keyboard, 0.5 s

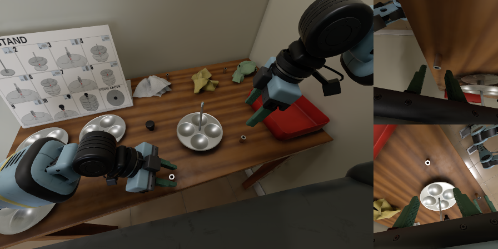R 173 292 263, -21 98 5, -21 1 -98, 69. L -44 429 134, 67 74 2, -2 -1 100, 38. Base. Camera 470, 0 80 60, 100 0 0

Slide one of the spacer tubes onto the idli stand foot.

L> a1 f20 x4
